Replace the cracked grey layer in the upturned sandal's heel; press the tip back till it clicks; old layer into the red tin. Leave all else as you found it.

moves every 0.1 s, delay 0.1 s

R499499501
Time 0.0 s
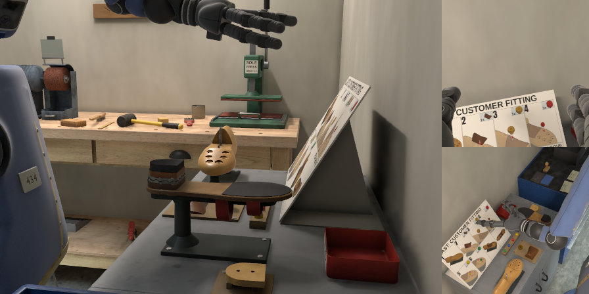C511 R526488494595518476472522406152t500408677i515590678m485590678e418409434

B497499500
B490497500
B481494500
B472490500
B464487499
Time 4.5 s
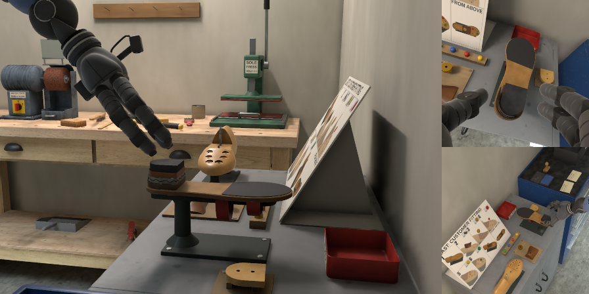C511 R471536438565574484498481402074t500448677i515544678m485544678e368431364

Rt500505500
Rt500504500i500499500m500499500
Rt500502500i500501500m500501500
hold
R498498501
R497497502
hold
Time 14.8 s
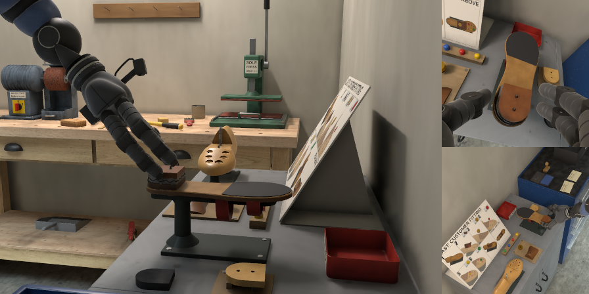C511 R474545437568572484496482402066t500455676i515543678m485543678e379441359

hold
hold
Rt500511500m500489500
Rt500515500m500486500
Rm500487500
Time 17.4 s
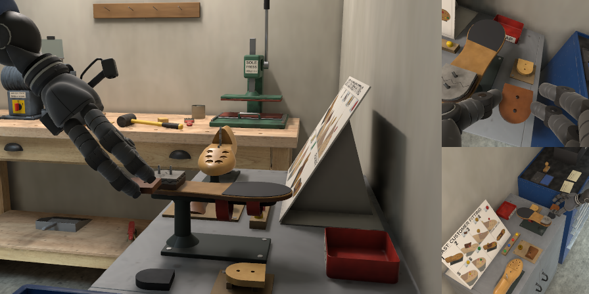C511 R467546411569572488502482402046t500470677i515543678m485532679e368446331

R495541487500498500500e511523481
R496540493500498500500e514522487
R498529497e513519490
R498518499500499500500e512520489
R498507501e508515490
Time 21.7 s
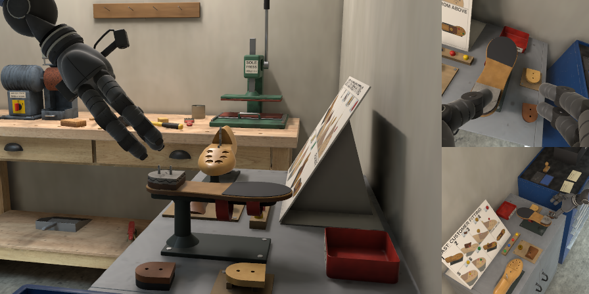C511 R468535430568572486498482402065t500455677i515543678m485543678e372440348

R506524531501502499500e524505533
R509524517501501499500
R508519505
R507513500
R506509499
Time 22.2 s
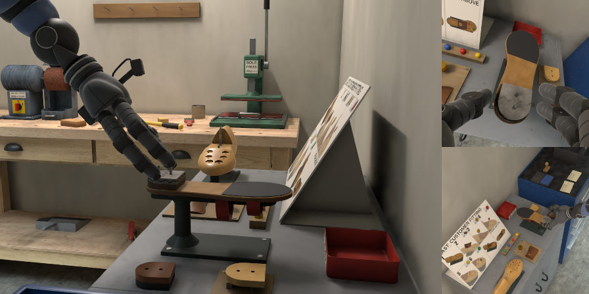C511 R473546438568572485495483402065t500455677i515543678m485543678e380442358

R503504500
R500501501
hold
hold
Rt500511500m500489500
hold
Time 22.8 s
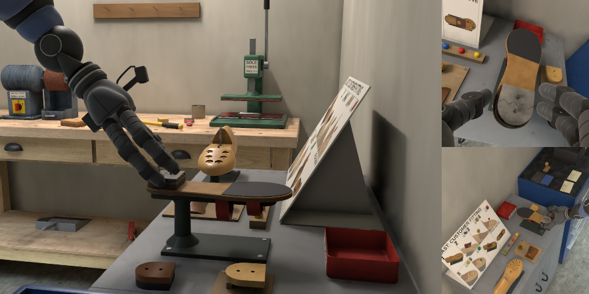C511 R474548437568572485496483401065t500455677i515543678m485543678e383444358

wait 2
Rt500504499m500495499
Rt500506499m500492498
Rt500507499m500490498
Rt500508499m500488498
Rt500509499m500487497
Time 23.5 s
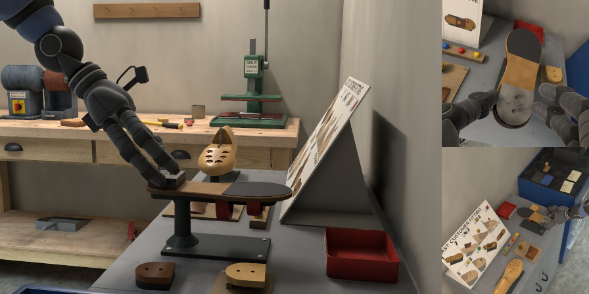C511 R474548437568572485496483401051t500465677i515543678m485535678e383444358

Rt500509498m500485497
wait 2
R499493501
R499488501
R499485501
R500483501500501500500
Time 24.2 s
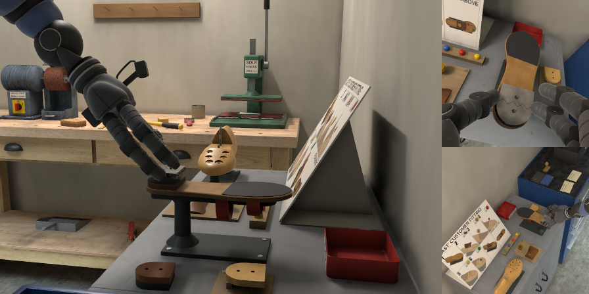C511 R474545437568572485496483401051t500465677i515543678m485534679e382444357

R507480500501503501500
R517479498503505502500
R533485494505507503500e508506503
R545492491506509503500
R550497491506510503500
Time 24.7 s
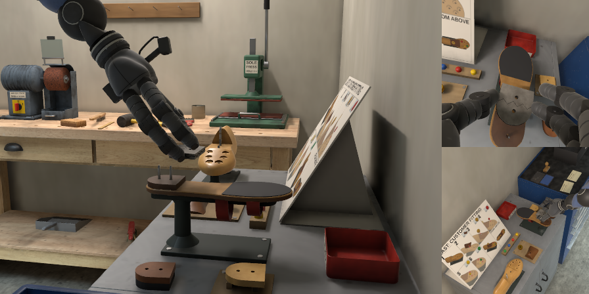C511 R485536435563576483487489401051t500465677i515543678m485534679e381443358

R550501491506511504500
R550503490506511504500
R550505490506510503500e525521517
R550507491506510502500e525522520
R549508491506511502500e527525523
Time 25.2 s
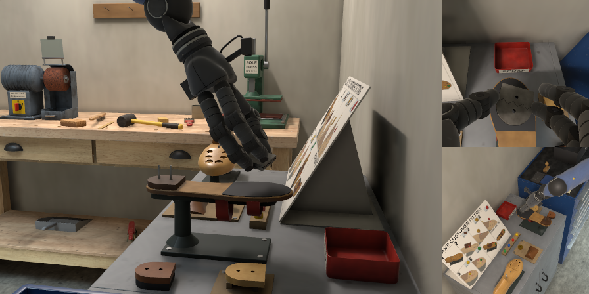C511 R513539429552583481468498405051t500465677i515543678m485534679e394453365

R549511491506511503500e529529526
R549513491506510503500e529532529
R547516491506510503500e530536532
R545519491506511503500e529540537
R541525493506511502500
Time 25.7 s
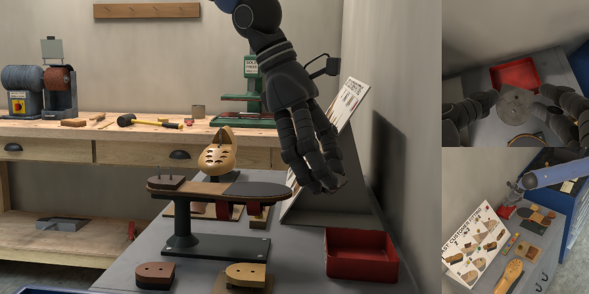C511 R540547423541589482449506414051t500465677i515543678m485534679e409468381

R535528494505509502500
R521525497504507501500
R507519499502505500500
R500508500501502500500
R498501501
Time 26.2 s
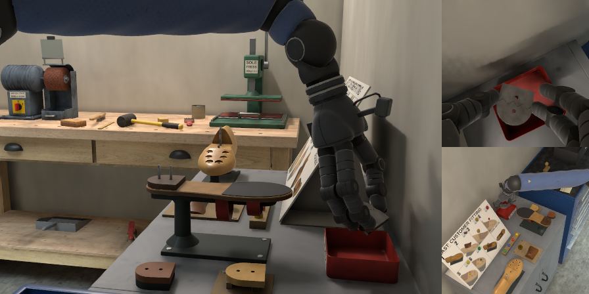C511 R553560421535592484437510423051t500465677i515543678m485534679e420486396

R498500502500500499500
hold
hold
R497504499499499500500
R496511496
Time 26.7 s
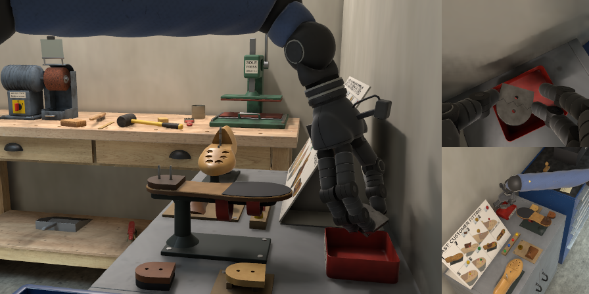C511 R553560421535592485438511423051t500465677i515543678m485534679e420486395

R497515497499499500500
R498517499
R498516501
R498513501
R498506501
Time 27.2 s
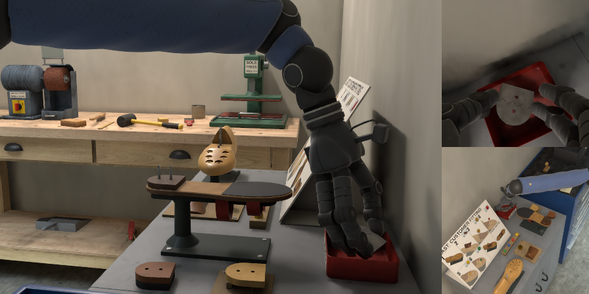C511 R552570419535592484438510422051t500465677i515543678m485534679e421488391

hold
R499498501
hold
Rt500492500m500505500
Rt500486499m500509500
Rt500483499m500512500
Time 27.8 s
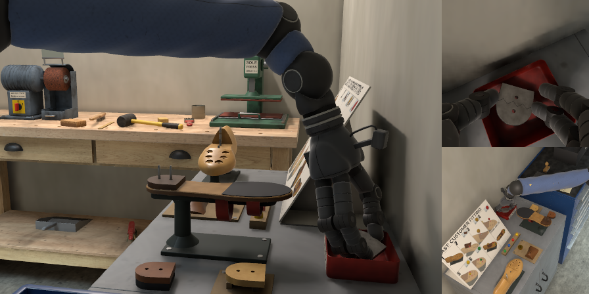C511 R553571419535592484439510422052t500464677i515543678m485534679e421489390

Rt500494500m500505500
Rt500505500m500498500
Rt500510500m500495500
hold
hold
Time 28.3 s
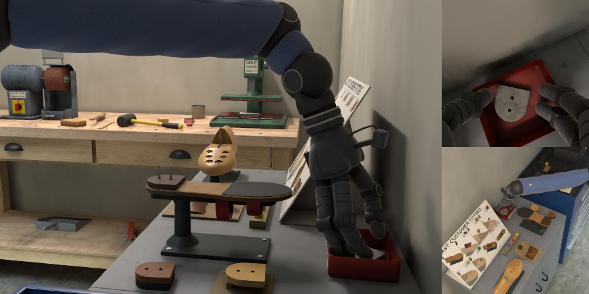C511 R553571419535592484439510422063t500457677i515543678m485541679e421489390

Rt500501500
hold
hold
R498491501t500495500m500505499
R498482501
R497472500499499500500
